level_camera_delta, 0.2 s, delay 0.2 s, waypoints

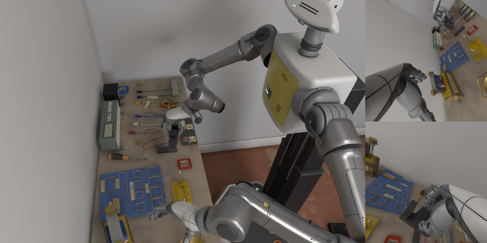R -40 887 807, -3 100 1, -99 -3 10, 24, tips 15 29 134, 25 69 135, 5 69 135, -11 47 60. L -32 769 321, -44 87 -25, 61 8 -79, 104, tips 9 10 133, 25 -112 135, 6 -113 135, -11 -113 131. Base. Camera 1109, 0 71 70, 100 0 0

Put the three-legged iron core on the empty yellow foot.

R511500444499492500485t503541482i498480493m501479490r500500500 L500499501500500500500t500500500i500500500m500500500r500500500 B500500500
